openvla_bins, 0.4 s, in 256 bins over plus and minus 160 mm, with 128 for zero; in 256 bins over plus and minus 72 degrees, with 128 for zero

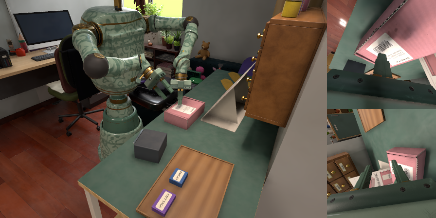R 19 -75 988, 65 76 -4, -53 49 69, 50. L 89 -35 1094, -4 100 6, 100 4 -4, 0. Base. Camera 629, 2 -86 -52

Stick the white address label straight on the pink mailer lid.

128 128 128 128 128 128 116 122 138 140 128 128 128 0 128 128 128
